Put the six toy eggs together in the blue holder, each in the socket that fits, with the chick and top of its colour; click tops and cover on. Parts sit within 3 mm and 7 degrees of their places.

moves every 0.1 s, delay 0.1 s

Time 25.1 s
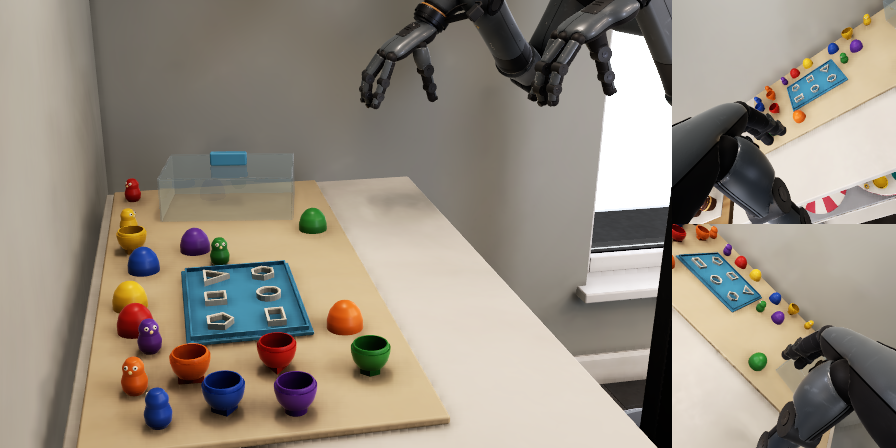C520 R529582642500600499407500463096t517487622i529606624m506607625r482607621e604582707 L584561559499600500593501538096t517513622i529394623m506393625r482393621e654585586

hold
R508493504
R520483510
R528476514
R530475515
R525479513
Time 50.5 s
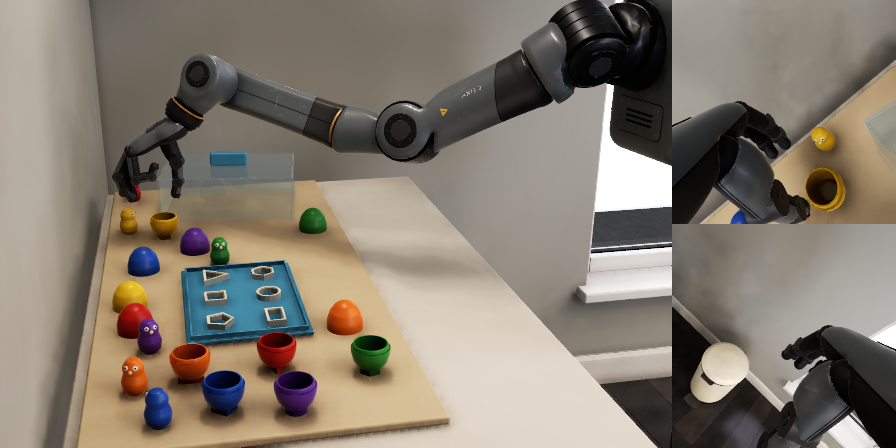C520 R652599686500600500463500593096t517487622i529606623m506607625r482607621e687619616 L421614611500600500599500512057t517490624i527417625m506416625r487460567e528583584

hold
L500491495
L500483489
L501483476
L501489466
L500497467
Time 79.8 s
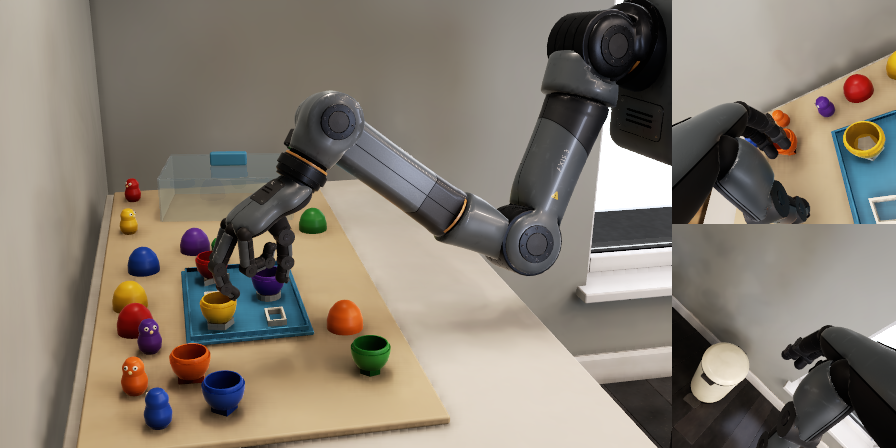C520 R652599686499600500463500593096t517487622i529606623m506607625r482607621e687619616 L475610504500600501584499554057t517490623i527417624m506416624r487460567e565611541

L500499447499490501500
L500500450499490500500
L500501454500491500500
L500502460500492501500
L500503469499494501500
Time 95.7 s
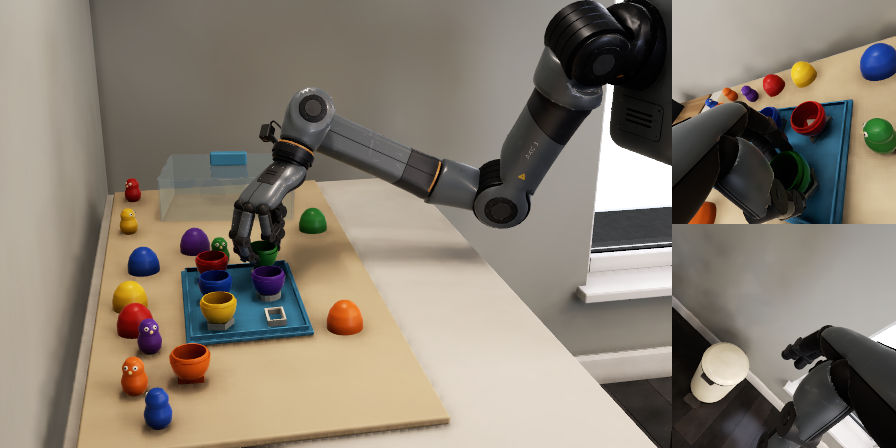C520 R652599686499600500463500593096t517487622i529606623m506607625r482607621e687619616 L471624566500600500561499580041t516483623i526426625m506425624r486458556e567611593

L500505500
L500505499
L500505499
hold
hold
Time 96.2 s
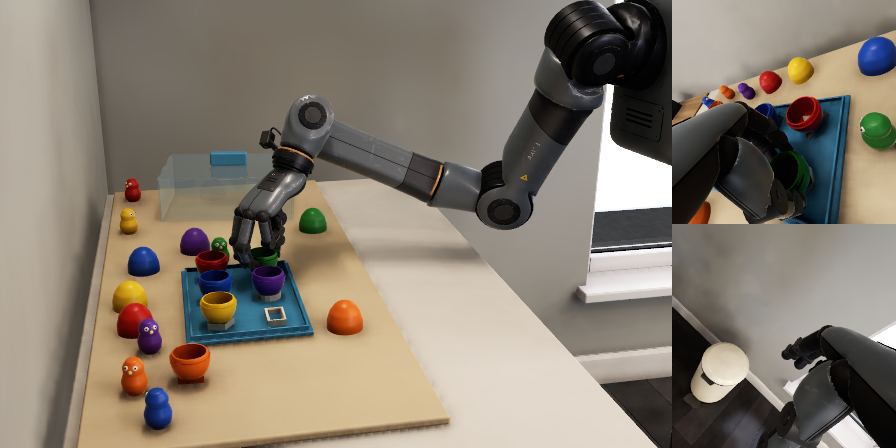C520 R652599686499600500463500593096t517487622i529606623m506607625r482607621e687619616 L471626566500600500561500580041t517483623i526426625m506425624r486458556e568612593

hold
Lt502486498i500506499m500507498
Lt499500500i500501500m500501500
Lt500501500i500499500m500499500
Lt500501500i500498500m500498500
Lt500501500i500497500m500498500
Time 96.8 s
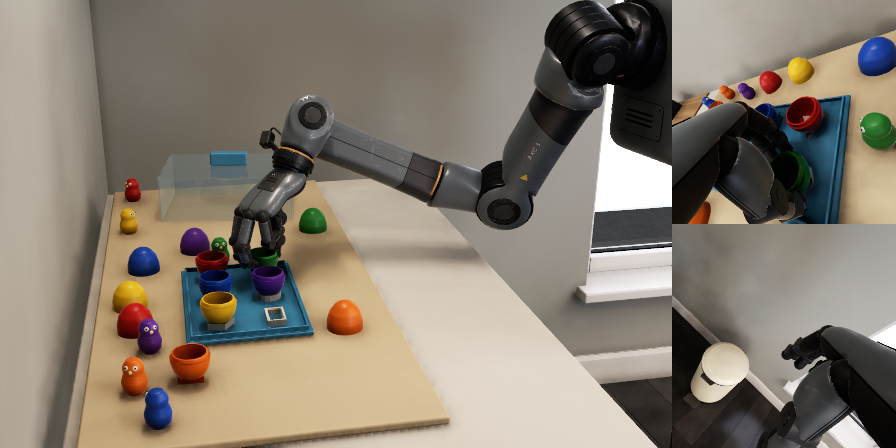C520 R652599686499600500463500593096t517487622i529606623m506607625r482607621e687619616 L471626566500600500561500580044t516485624i526425625m506425624r486458556e568612593

Lt500502500i500497500m500497500
Lt500507500i501493500m500493500r500501504
Lt500505500m500494500r500502506
Lt500503500r500503507
Lr500501506
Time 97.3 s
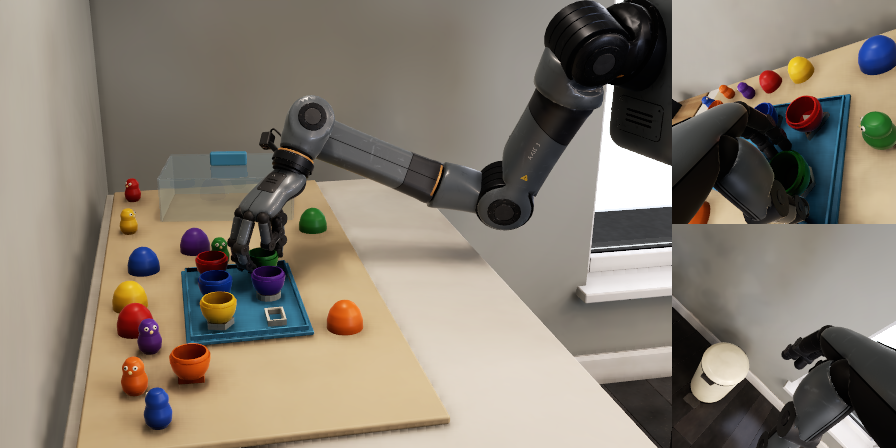C520 R652599686500600500463500593096t517487622i529606623m506607625r482607621e687619616 L471626566500600500561499580056t517490624i527418625m506418624r487459559e568612592

L500495500r500500505
L500486499
L498480490t500499500
L495480476
L493483464500499500500
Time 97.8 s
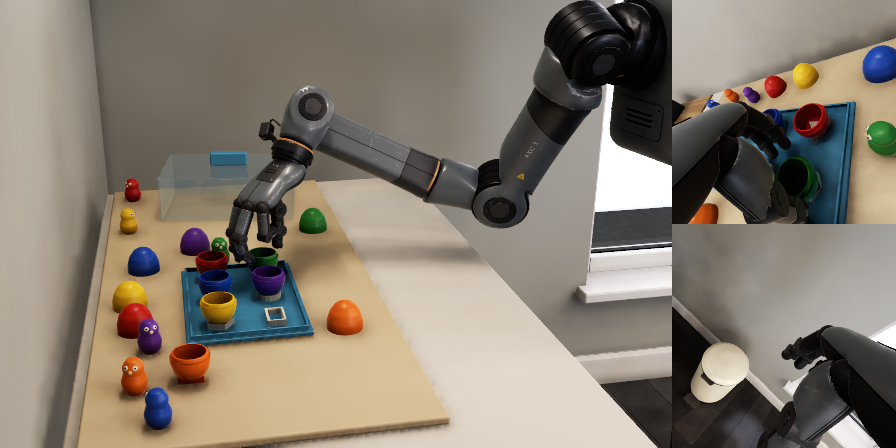C520 R652599686499600500463500593096t517487622i529606623m506607625r482607621e687619616 L470620563500600500561500580057t516491624i527417625m506417624r487460566e564610591

L491486456
L491489452500498500500
L491491452
L491493451499499500500
L490495451499498501500
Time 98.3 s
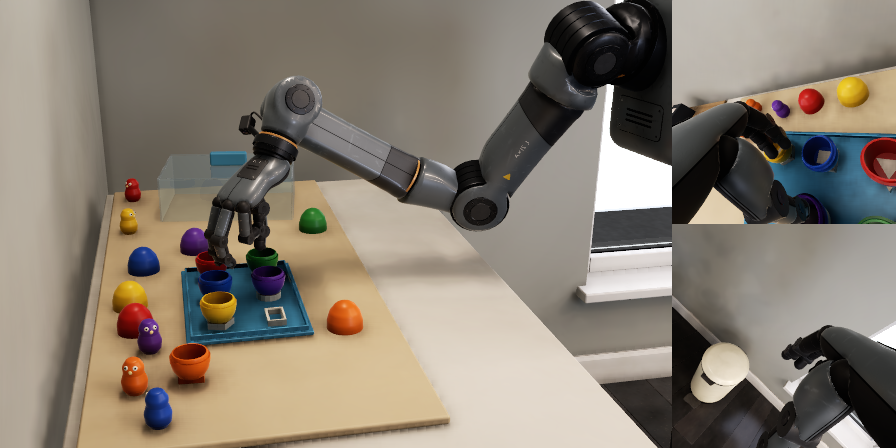C520 R652599686499600500463500593096t517487622i529606623m506607625r482607621e687619616 L466614541501600501559499581057t517490624i527417625m506417624r487460567e555609583

L490497450500498501500
L491497450
L491498450500499500500
L491499451500498500500
L491500454499498501500
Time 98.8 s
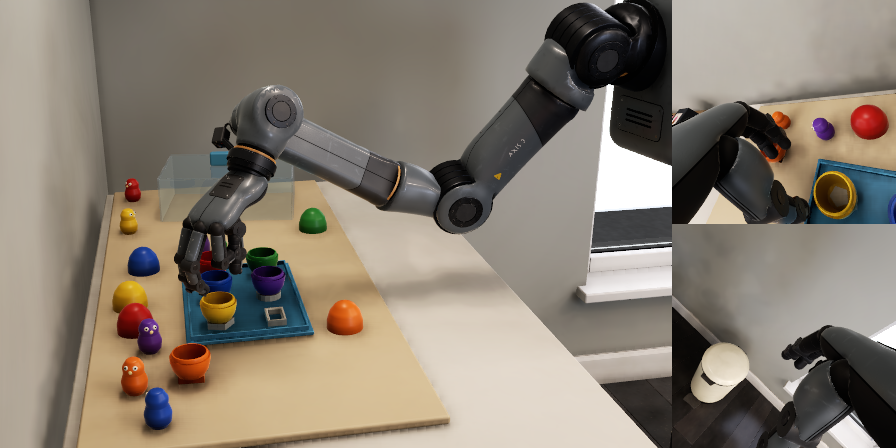C520 R652599686499600500463500593096t517487622i529606623m506607625r482607621e687619616 L460613513501600501557499582057t517490624i527416625m506417624r487460567e545604569

L492501458
L493502464
L495503472500499501500
L497503482
L498501493
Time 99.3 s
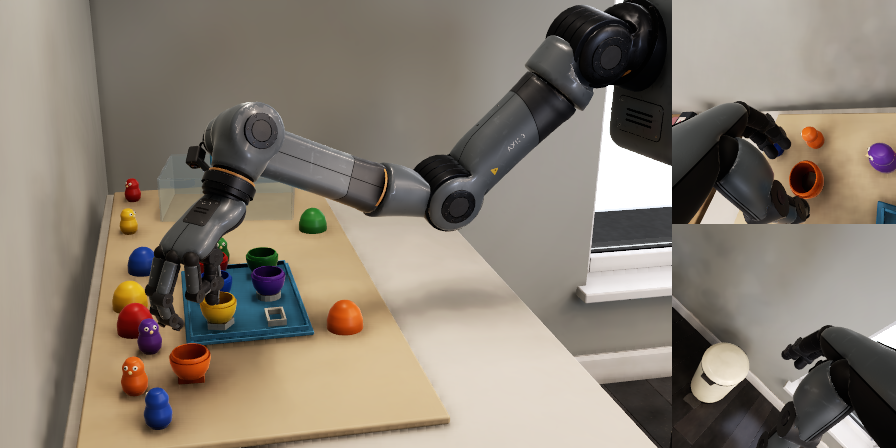C520 R652599686499600500463500593096t517487622i529606623m506607625r482607621e687619616 L456614491500600501555499584057t517490624i527416625m506417624r487460567e539598555

L500500499499500500500
hold
hold
L500511500
L500522500
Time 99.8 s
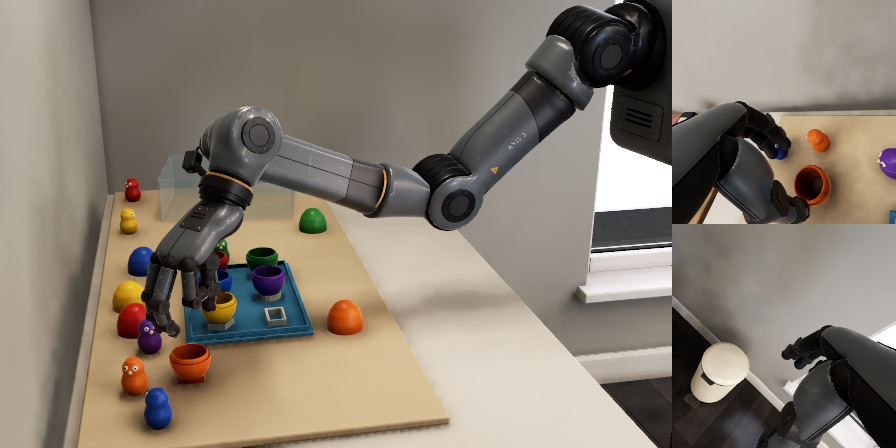C520 R652599686499600500463500593096t517487622i529606623m506607625r482607621e687619616 L455614490500600500555500584057t517490624i527416625m506417624r487460567e539598555

L500526500
L500526500
L501521500
L501514500
L500507500
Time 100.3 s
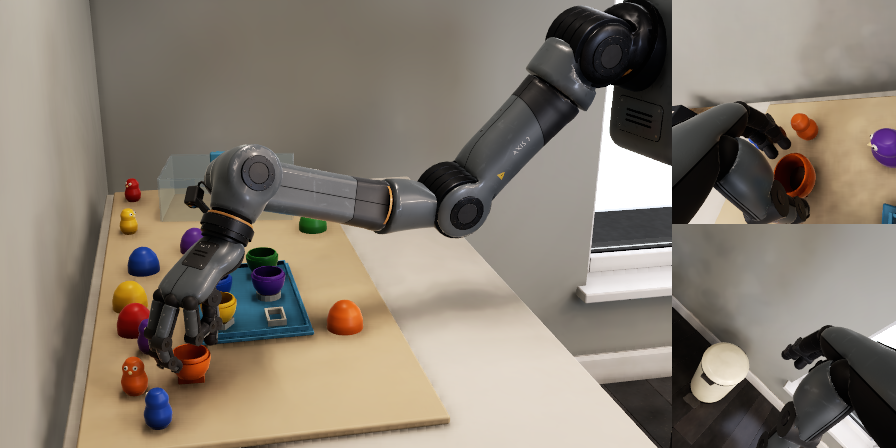C520 R652599686500600500463500593096t517487622i529606623m506607625r482607621e687619616 L455626490500600500555500584057t517490624i527416625m506417624r487460567e542601555

hold
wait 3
Lt500497500i500503500m500503500
Lt500495500i500505500m500505500
hold
Lt500496500i500505500m500505500
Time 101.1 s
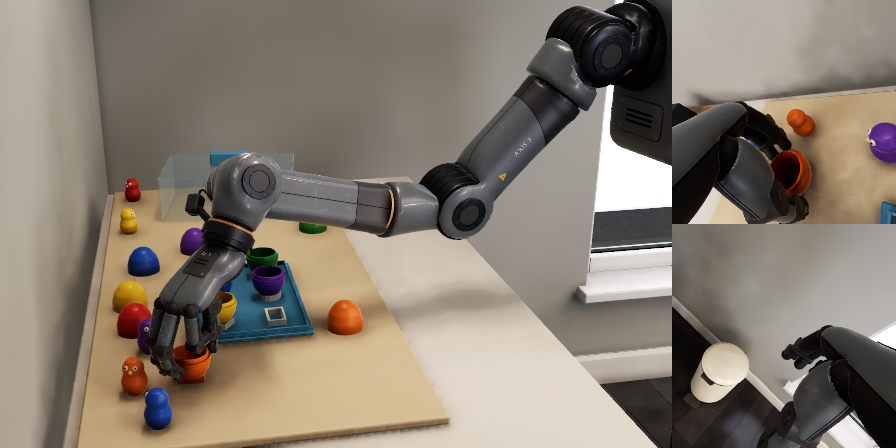C520 R652599686500600500463500593096t517487622i529606623m506607625r482607621e687619616 L455628490500600500555500584051t517487624i527420625m506420624r487460567e543602555

Lt500496500i500505500m500505500
Lt500496500i500505500m500505500
Lt500501500i500499500m500505500
Lt500499500i500501500m500500501
Lt501489498i500505499m500503499r500500499
Lt502478496i499511498m500508497r500500497
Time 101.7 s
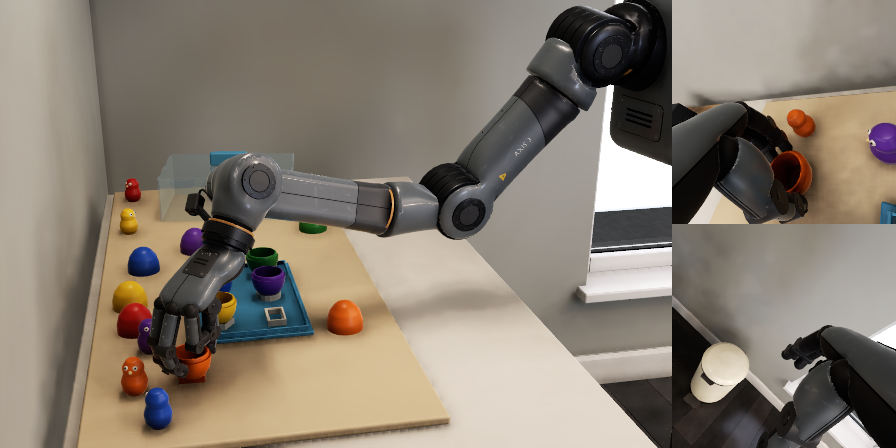C520 R652599686500600500463500593096t517487622i529606623m506607625r482607621e687619616 L455628490500600500555500584045t516486624i526423625m506426625r487460567e543602555

Lt502472494i499513498m500512496
L500499500t502474494r500500497
L500496500t503474494i499515497m500513496r500500497
L501487502r500500497
L503481504500501500500r500500497
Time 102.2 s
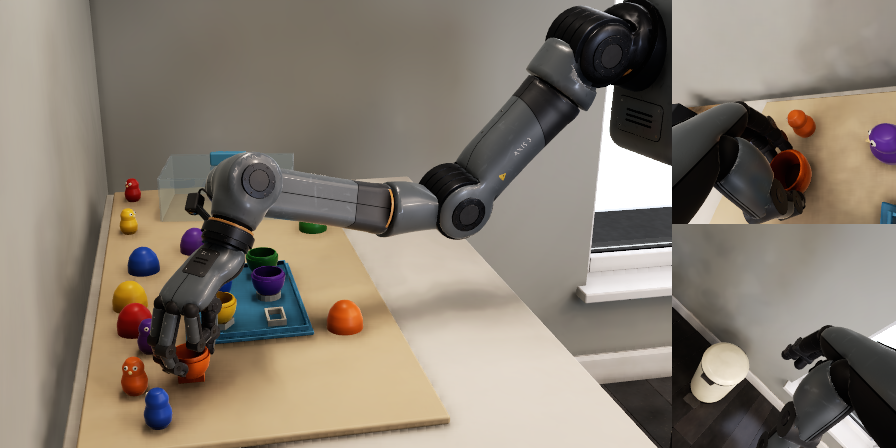C520 R652599686500600500463500593096t517487622i529606623m506607625r482607621e687619616 L455627490500600500555500584041t516482623i526424625m506426624r487460563e542601555

L504482507500506500500
L506486510500511500500r500499497
L508489512500515500500
L508491513500517499500
L509492514500518499500r500499498
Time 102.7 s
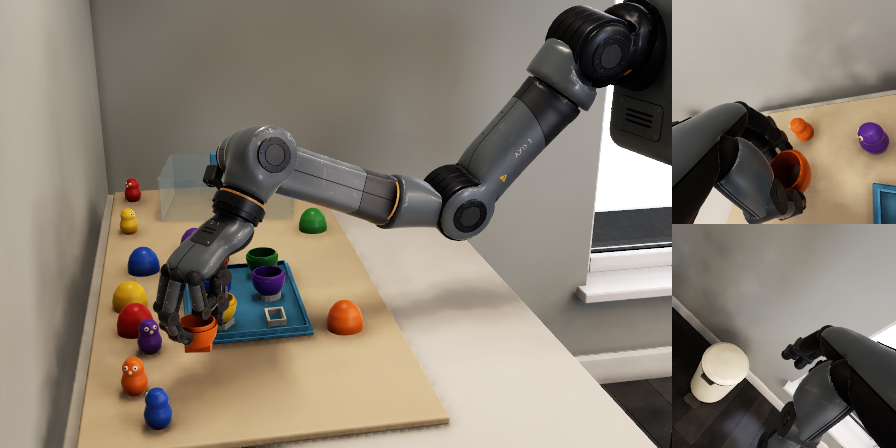C520 R652599686500600500463500593096t517487622i529606623m506607625r482607621e687619616 L458619494499600500567501574041t516483623i526424625m506426624r487459558e544603557

L509494515501518500500
L509495516501518500500
L510496516501518500500
L510497516500518500500
L510498516500518500500
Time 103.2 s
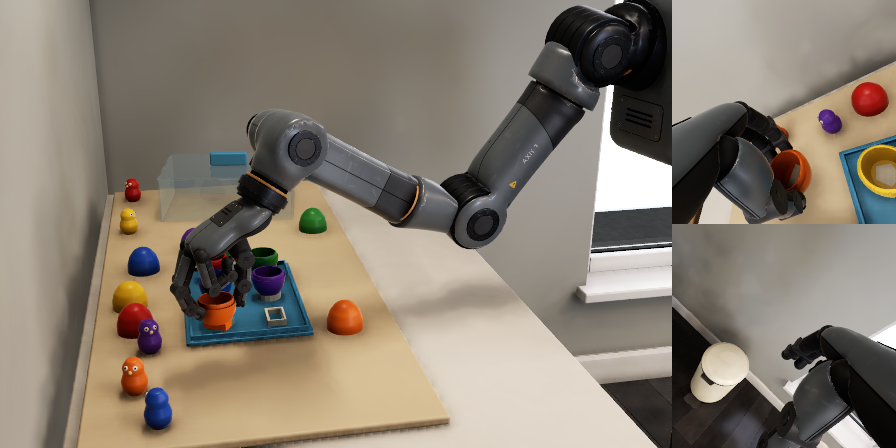C520 R652599686500600500463500593096t517487622i529606623m506607625r482607621e687619616 L463616503500600500588500547041t516483623i526424625m506426624r487458557e549607559

L509499516501517499500
L509499516501517499500
L510500516501518500500
L510501516501518500500
L510501516501518500500
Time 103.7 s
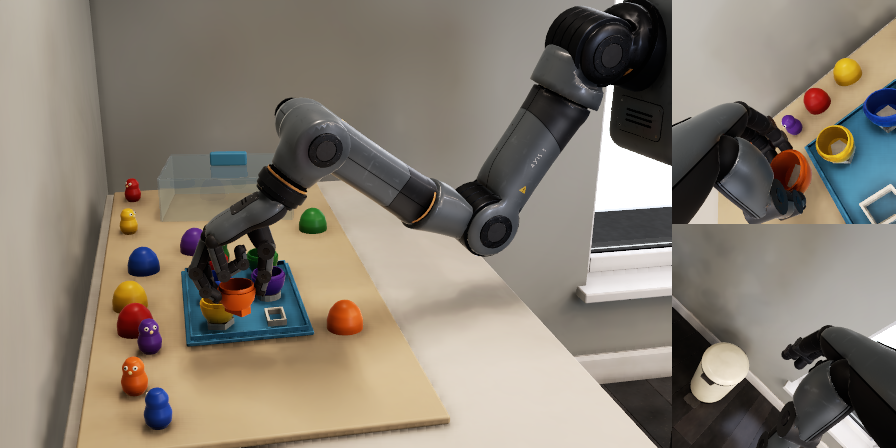C520 R652599686500600500463500593096t517487622i529606623m506607625r482607621e687619616 L468615512500600500599500515041t516483623i526424625m506426624r487458556e554610559

L510502516500518500500
L509502516500518500500
L509502516501518499500
L510503516501518499500
L510504515501518500500
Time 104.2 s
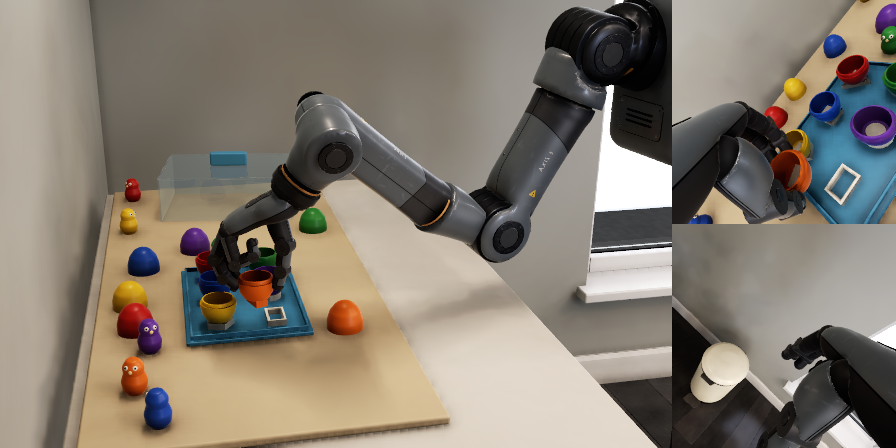C520 R652599686500600500463500593096t517487622i529606623m506607625r482607621e687619616 L474616521500600500598500480041t516483623i526424625m506426624r487458556e558612558

L508506514501516500500
L507507512500514500500
L505509508500511499500
L502509503501507499500
L501506501501504500500
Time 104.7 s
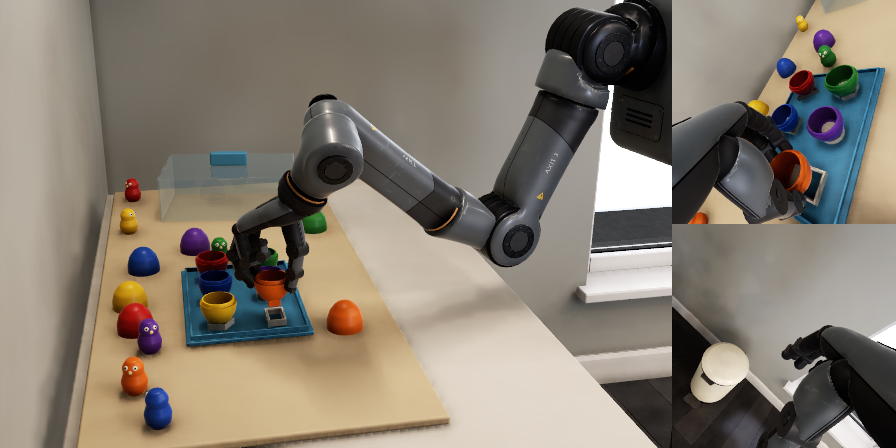C520 R652599686500600500463500593096t517487622i529606623m506607625r482607621e687619616 L478620528500600499588500453041t516483623i526424625m506426624r487458556e561613557

hold
hold
hold
L500501500500499500500
L500502499501498499500
L500503499
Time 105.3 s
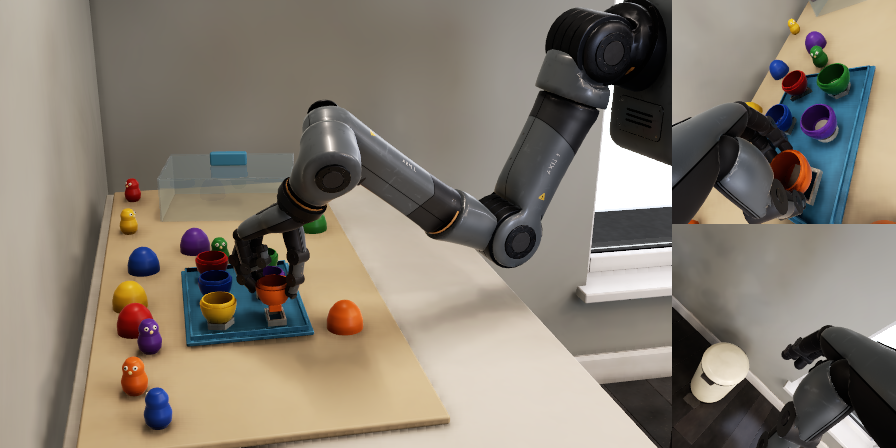C520 R652599686499600500463500593096t517487622i529606623m506607625r482607621e687619616 L478621528500600500587500450041t516483623i526424625m506426624r487458556e561614556

L500504500
L500505500
L500506500
L501506500
L501505500
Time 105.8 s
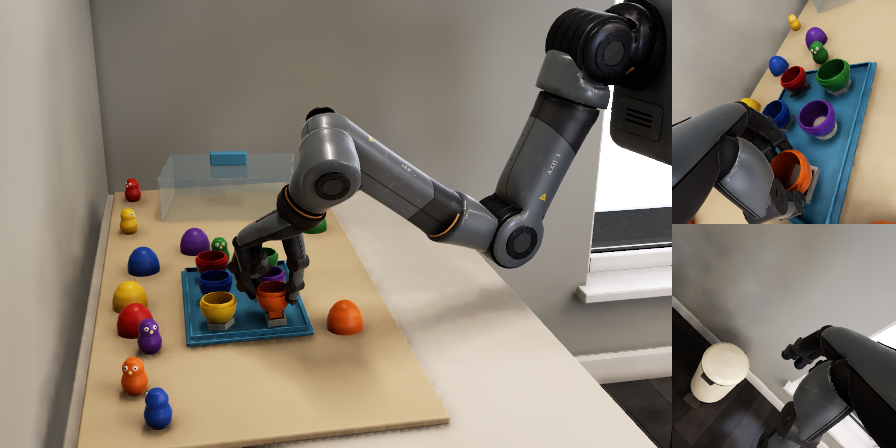C520 R652599686500600500463500593096t517487622i529606623m506607625r482607621e687619616 L478624528501600501587500451041t516483623i526424625m506426624r487458556e562614557

L500505500
L500505500
L500504500
hold
hold
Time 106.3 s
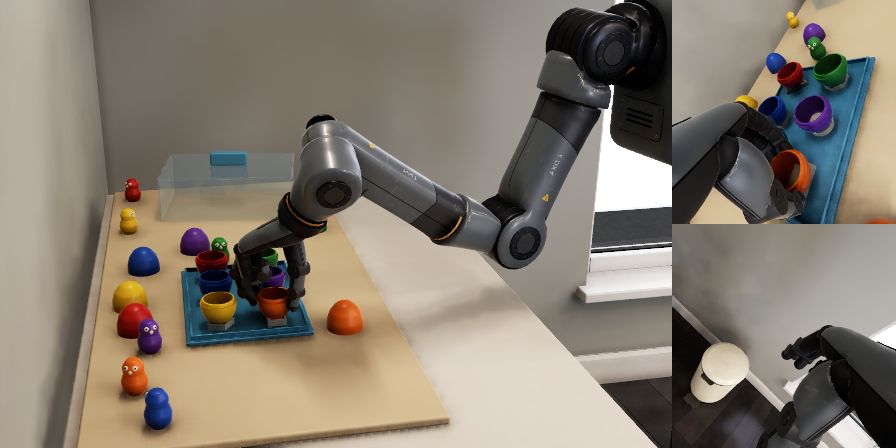C520 R652599686499600500463500593096t517487622i529606623m506607625r482607621e687619616 L478626528500600501587500451041t516483623i526425624m506427624r487458556e563614557

hold
L499500500
hold
L500501500
hold
L500500500
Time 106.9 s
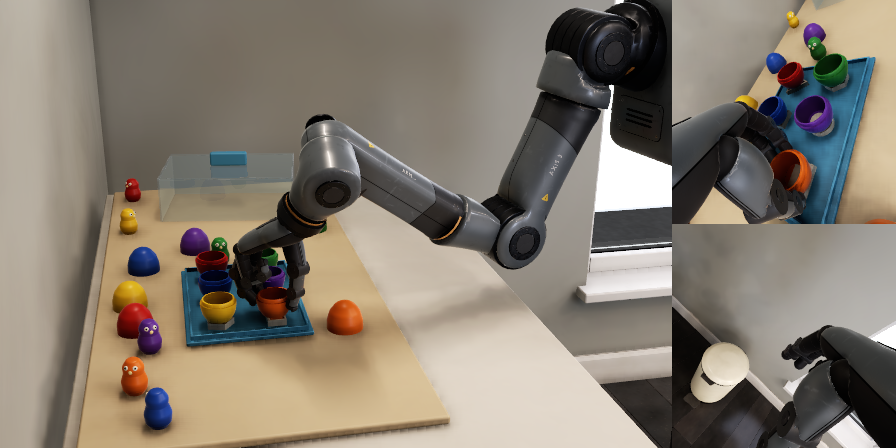C520 R652599686499600500463500593096t517487622i529606623m506607625r482607621e687619616 L478626528501600501587500451041t516483623i526425624m506427624r487458556e563614557

hold
Lt504473494m500512497r500499500
hold
hold
Lt502486498i499507499m500506498
Lt499500500i500501500m500500499r500501500
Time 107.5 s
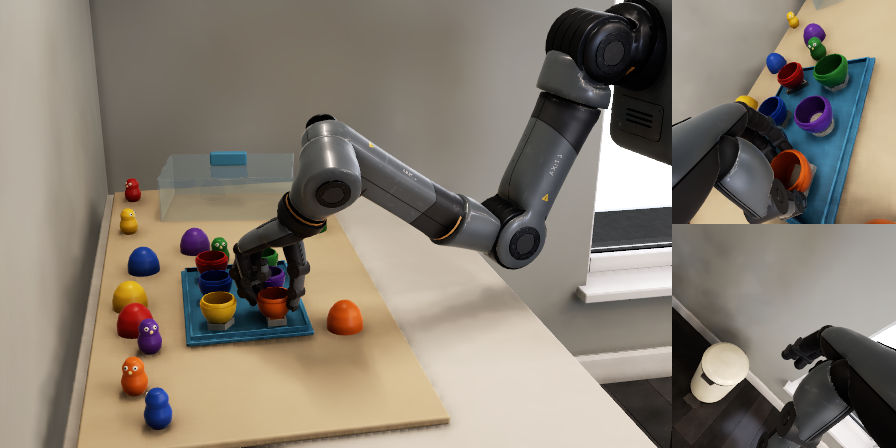C520 R652599686499600500463500593096t517487622i529606623m506607625r482607621e687619616 L478626528501600501587500451041t517483624i526425624m506427624r486457556e563614557

Lt499501500i500499500m500499500
Lt499501500i500498500m500498500
Lt500501500i500498500m500498500
Lt500502500i500497500m500497500
Lt501507499i501493500m500492500r500501504
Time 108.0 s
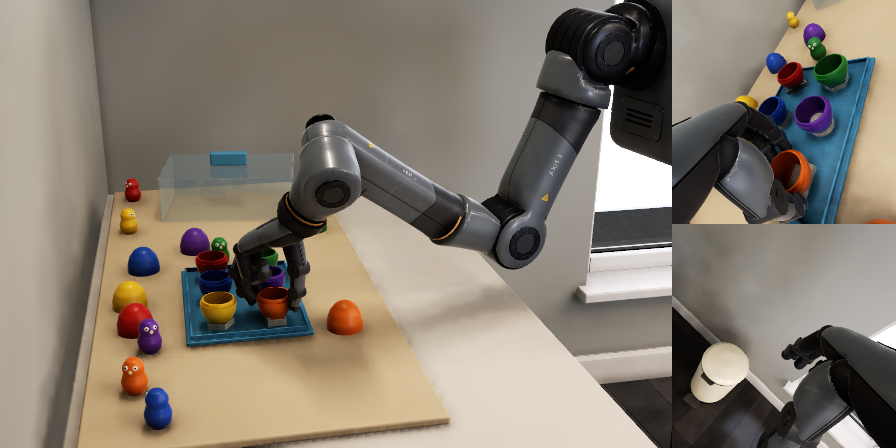C520 R652599686499600500463500593096t517487622i529606623m506607625r482607621e687619616 L478626528501600501587500451047t516486624i526422625m506424624r487458556e563614557

Lt501505500i501495500r500501505
Lr500500507
Lr500501506
L500495500t500499500r500501505
L499488500
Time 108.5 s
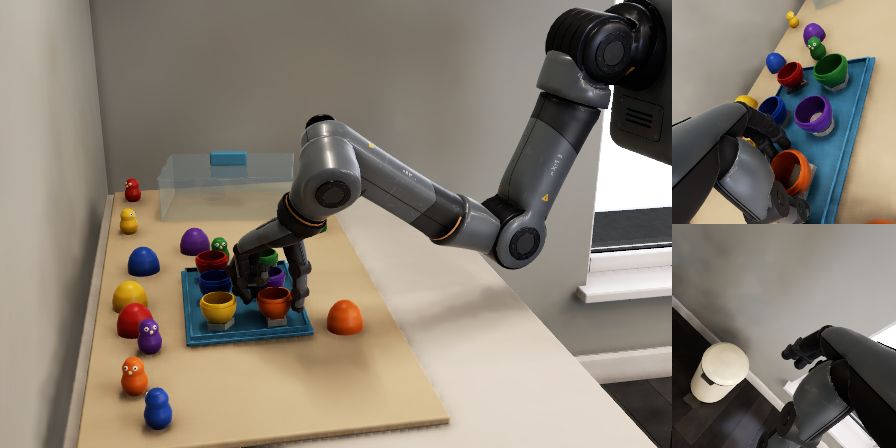C520 R652599686500600500463500593096t517487622i529606623m506607625r482607621e687619616 L478626528501600501587500451058t517491624i527417625m506417624r487459564e563614557

L494481497500498500500
L486478493499494500500
L477479489499489500500
L470484486499486501500
L466488484499484501500
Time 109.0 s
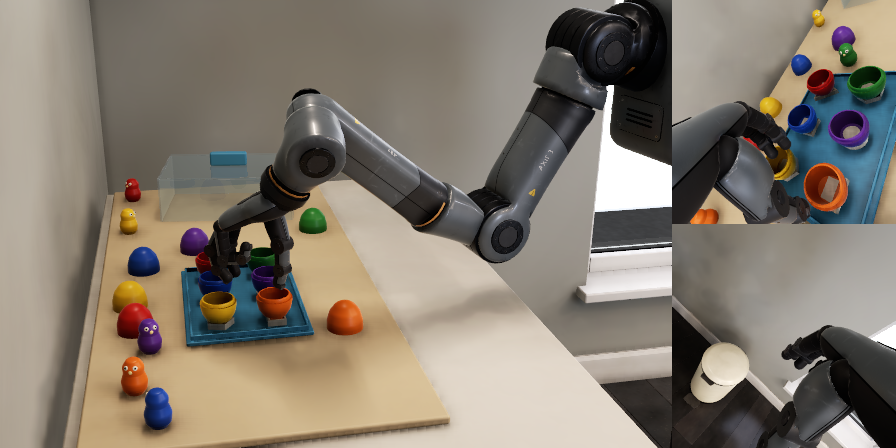C520 R652599686499600500463500593096t517487622i529606623m506607625r482607621e687619616 L470616524501600500592500462057t517490624i527417625m506417624r487460566e556611554

L464490483500483500500
L463493482500483500500
L462497482499482501500
L464499483499483501500
L467500485499485501500
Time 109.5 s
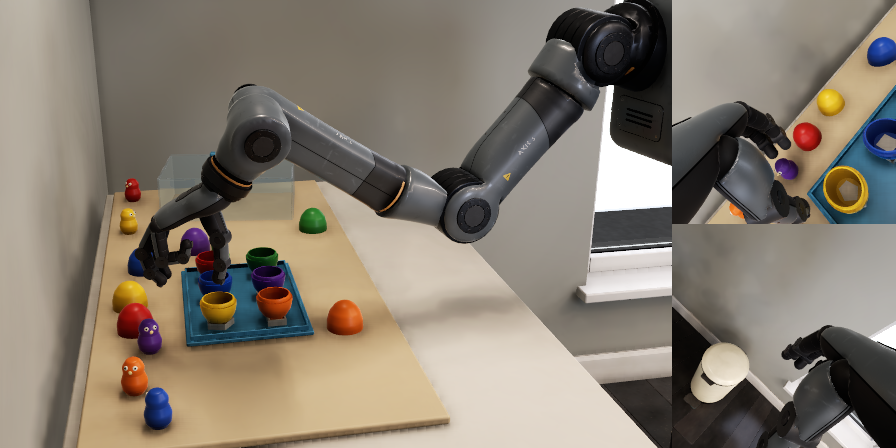C520 R652599686499600500463500593096t517487622i529606623m506607625r482607621e687619616 L450612515501600501600499493057t517490624i527417625m506417624r487460566e544601550

L472502487499487501500
L479504490499490501500
L487503493499493501500
L495502497
L499501500
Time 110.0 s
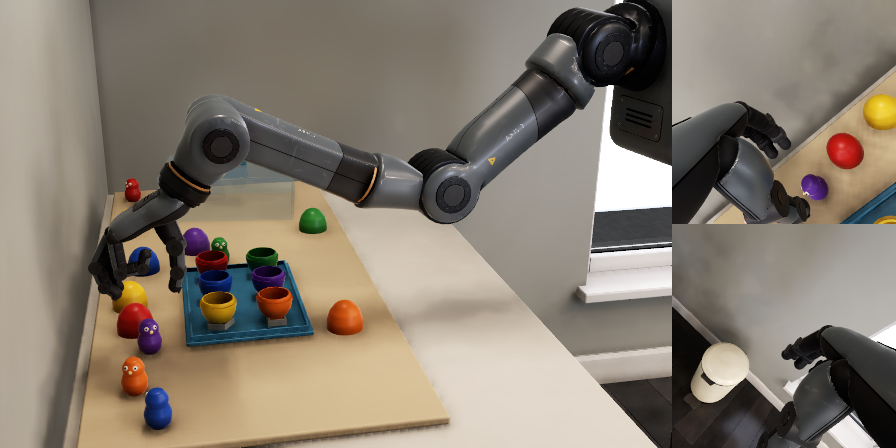C520 R651599686499600500463500593096t517487622i529606623m506607625r482607621e687619616 L438613509501600500599499512057t517490624i527417625m506417624r487460566e536593548

hold
hold
L500505500t500494500i499506500m500505501
L500510500t500489500i499511500m500511501
L501513500t500496500i500502500m500501500
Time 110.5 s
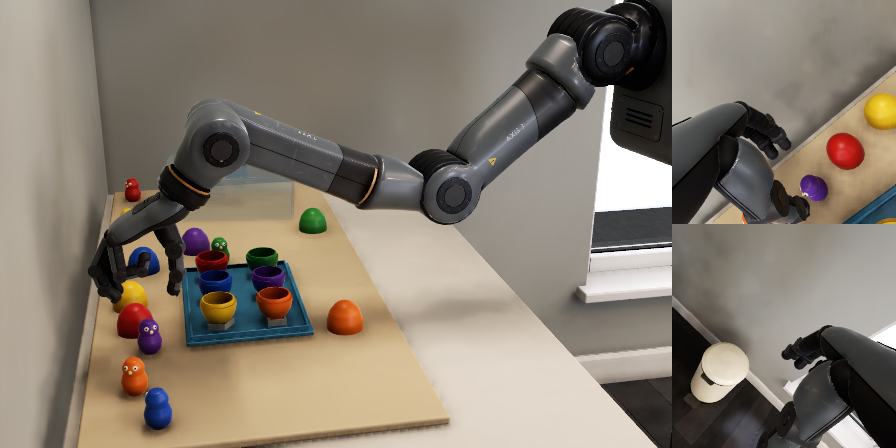C520 R652599686500600500463500593096t517487622i529606623m506607625r482607621e687619616 L438615509500600500599500512052t517488624i527419625m506419625r487460566e537594548

L501513499t500488499i500505500m500505499r500500498
L500518499t500499500i500503500m500504500r500500501
L500523500t500497500m500505500r500500501e503505505
L500520500t500502500i500501500m500501500
L500513500t501490498i500505499m500503498r500500499
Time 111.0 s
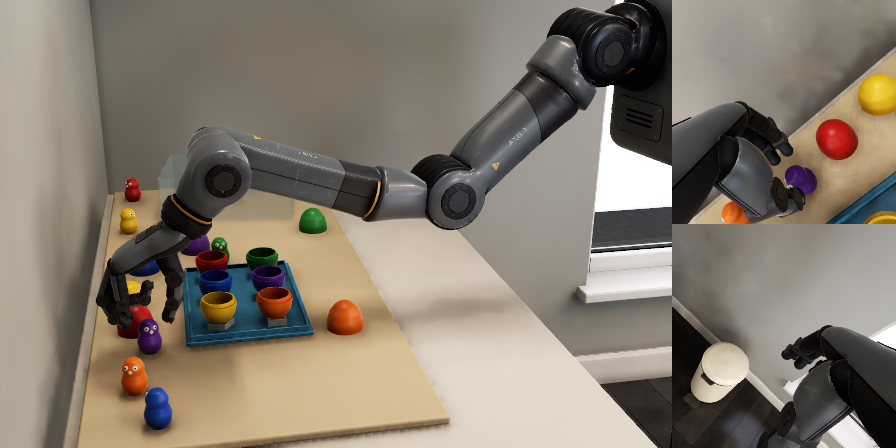C520 R652599686500600500463500593096t517487622i529606623m506607625r482607621e687619616 L438625509500600500599500512036t517480623i526427625m506427625r487460567e538596549

L500506500t500499500i500501500m500502500r500499500
Lt500495500i500503500m500503500r500500499
Lt500490498i500506499m500506499r500500498
Lt500502500i500499500m500500501r500500501
Lt500504501r500500501
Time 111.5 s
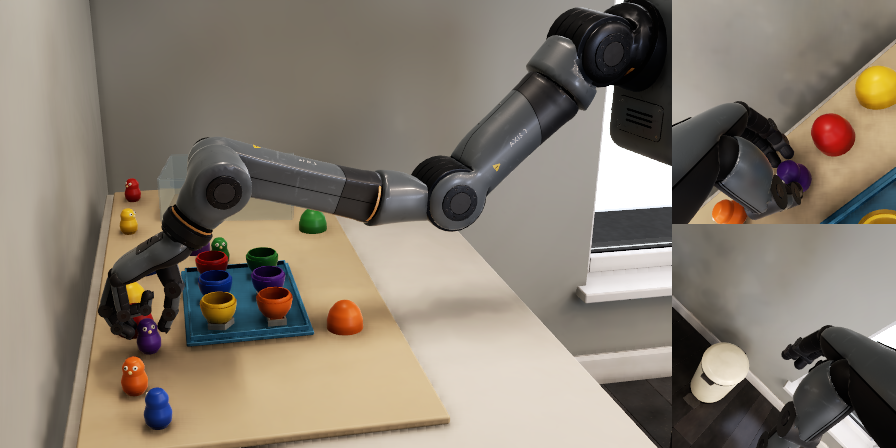C520 R652599686500600500463500593096t517487622i529606623m506607625r482607621e687619616 L438627509500600500599500512023t517471622i525432624m506432623r487460565e539596549

Lt500508502
hold
Lt500497500i500502500m500504500
Lt500493499i500504500m500506499
Lt500492499
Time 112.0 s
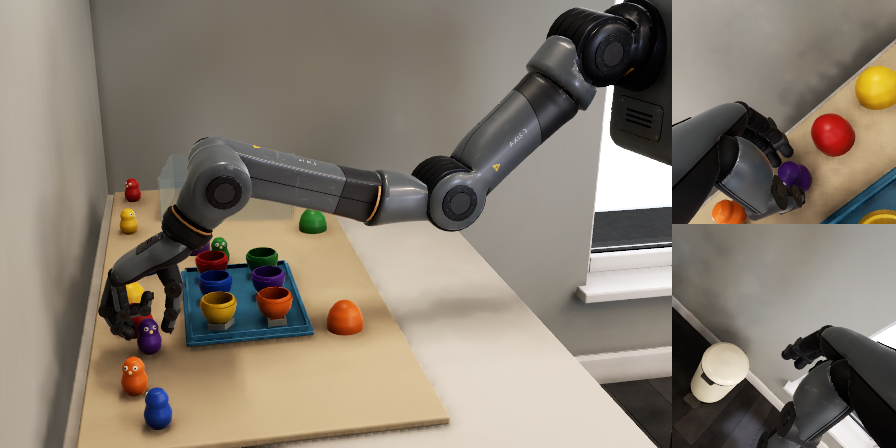C520 R652599686500600500463500593096t517487622i529606623m506607625r482607621e687619616 L438627509500600500599500512031t517477624i526429624m506431625r487460567e539596549

Lt500495500i500504500m500506500
Lt500497500i500504500
Lt500502500i500504500m500499500
Lt500499499i500499500m500501499
Lt500494499i500501500m500503499r500500499
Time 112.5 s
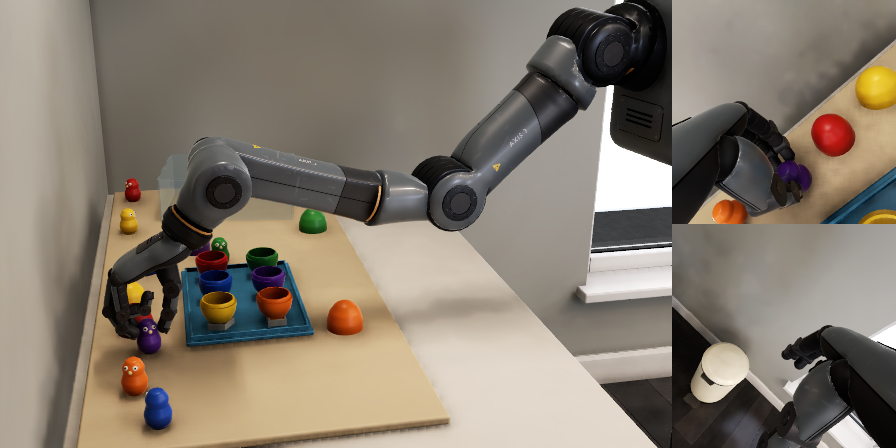C520 R652599686499600500463500593096t517487622i529606623m506607625r482607621e687619616 L438627509500600500599500512023t517474624i525434625m506435625r487460567e539596549

Lt501491498m500505499r500500497
Lt500494499m500503499
Lt500494499i500503499m500504499r500500497
L500498500r500500497
L501496500r500500497
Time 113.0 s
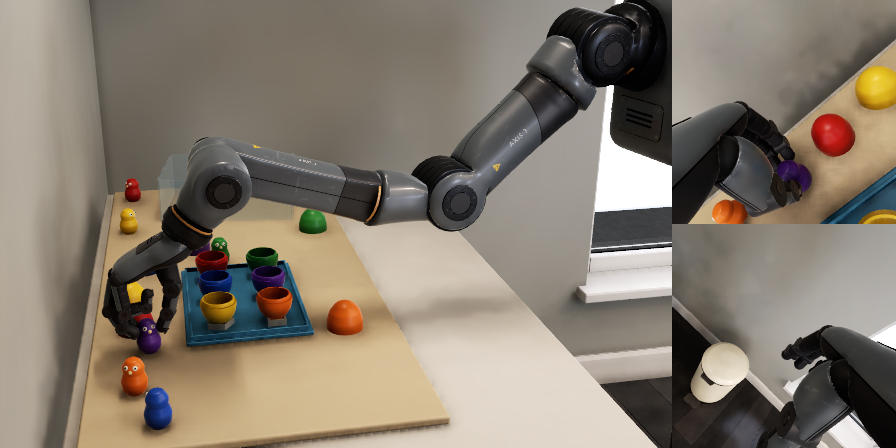C520 R652599686500600500463500593096t517487622i529606623m506607625r482607621e687619616 L438627509500600500599500512020t517472623i525434625m506436625r487460563e539596549

L501488501r500500497
L503480503t501493498r500500497
L509475511
L517474519
L525478527m500504498r500499499
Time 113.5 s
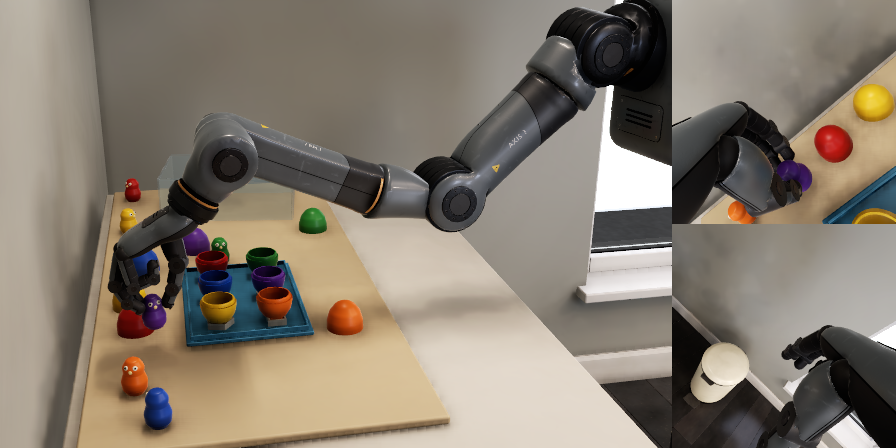C520 R651599686500600500463500593096t517487622i529606623m506607625r482607621e687619616 L441618513500600500599500512020t517472623i525434624m506436625r487460559e539597550

L530483532t500492498i500503499m500505498r500499499
L533489535i500504499
L534494537r500499499
L535499537r500499499
L534501536
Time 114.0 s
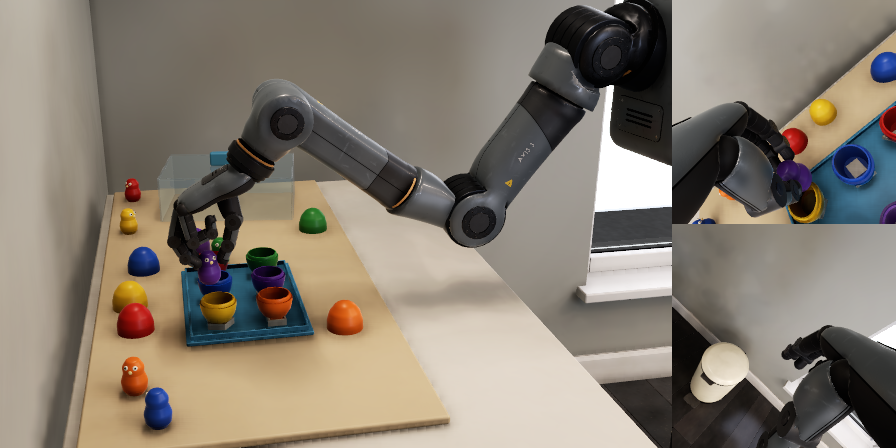C520 R652599686500600500463500593096t517487622i529606623m506607625r482607621e687619616 L458611531499600499599501513020t517472623i525434624m506436625r487458558e549607562

L532502534
L528502530
L522504523
L515506516
L507504508
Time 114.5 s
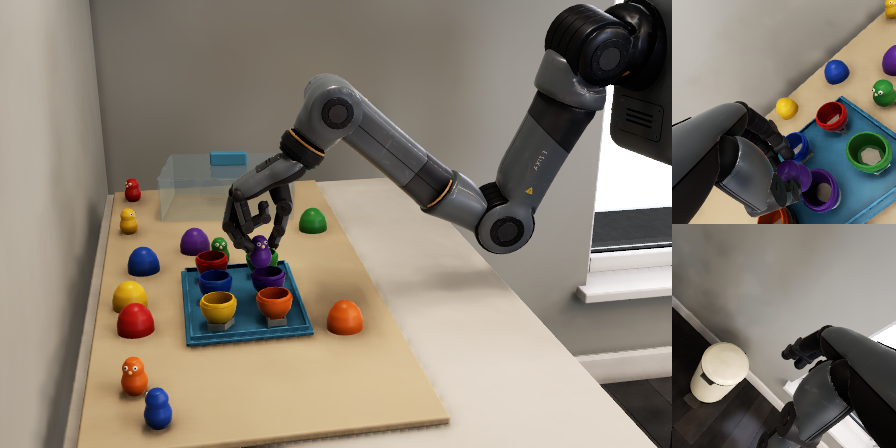C520 R652599686500600500463500593096t517487622i529606623m506607625r482607621e687619616 L474612546500600500599500513020t517472623i525434624m506436625r487458557e563615573

L502501502
hold
hold
L501506500498500502500
L502512500496501504500
L502515500496501503500
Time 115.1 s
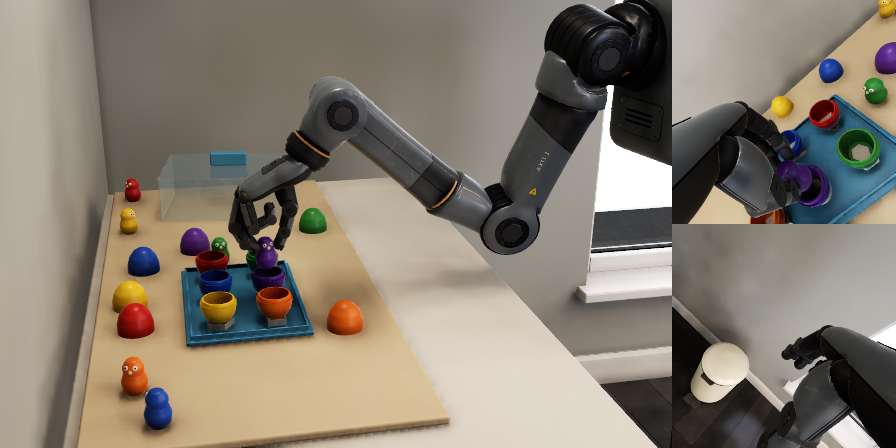C520 R652599686500600500463500593096t517487622i529606623m506607625r482607621e687619616 L475614547499600499599501512020t517472623i525434624m506436625r487458557e567616575

L501515500
L500513500
L500509500
L500504500
L500501500
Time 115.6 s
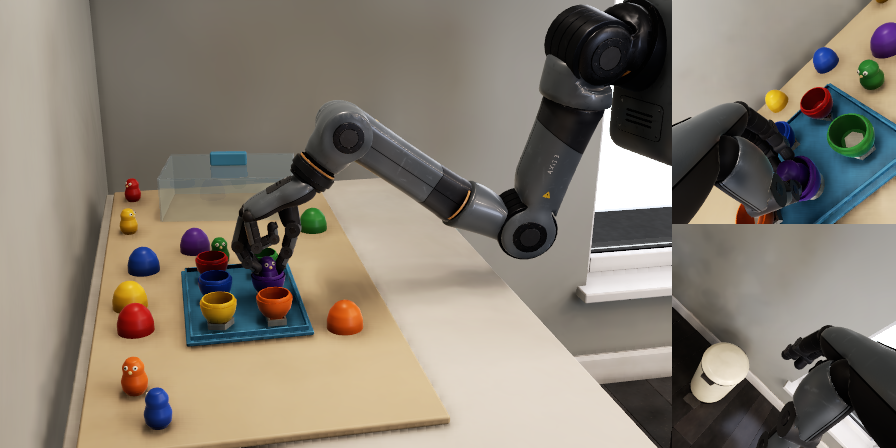C520 R651599686500600500463500593096t517487622i529606623m506607625r482607621e687619616 L475621547496600495599504512020t517472623i525434624m506436625r487458557e573617575

hold
hold
Lt501496499i500502500m500503499
Lt501500500i500500501m500501500
Lt500501500i500499500m500499500
Lt500501500i500498500m500498500
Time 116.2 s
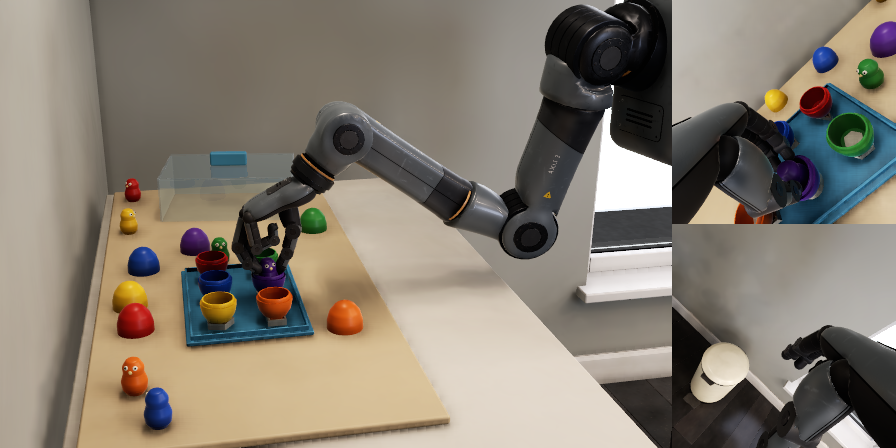C520 R652599686499600500463500593096t517487622i529606623m506607625r482607621e687619616 L475621547496600495599504512021t517472623i525434625m506436625r487458557e573617575

Lt499502500i500497499m500497500
Lt500503500i500497500m500497500
Lt500504500i500497500m500496500
Lt500503500i500499500
Li500499500m500496500r500501504
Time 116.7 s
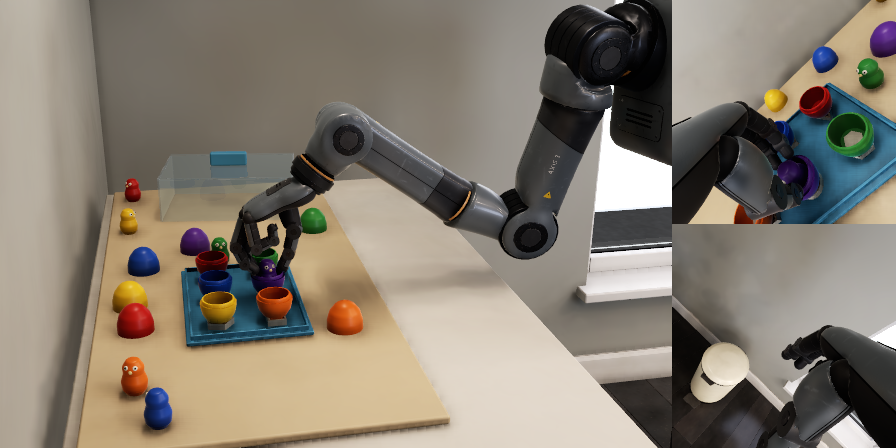C520 R652599686500600500463500593096t517487622i529606623m506607625r482607621e687619616 L475621547496600495599504512028t517476623i526430625m506432625r487458557e573617575

Lt500501500r500501505
L500495500i500499500r500501505
L500486500r500501505
L497481493501499500500t500501500r500501505
L494483479501498499500
